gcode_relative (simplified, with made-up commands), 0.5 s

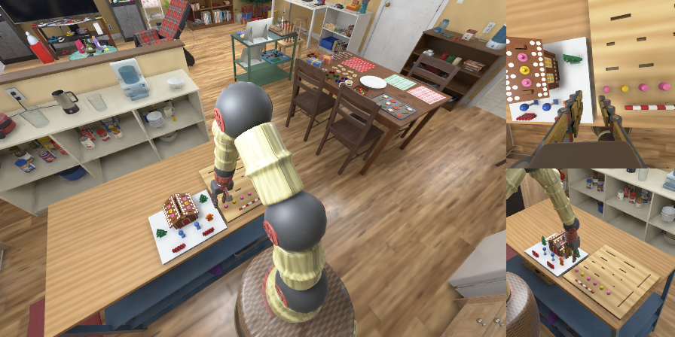R 528 2 979, 12 17 -98, -11 -98 -18, 34. Base. Camera 40 146 1850, 50 -36 -78, -58 -81 0

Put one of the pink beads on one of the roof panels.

G91 G1 X7.0 Y-27.5 Z-37.5 A-8.4 B6.0 C2.3 S34.0
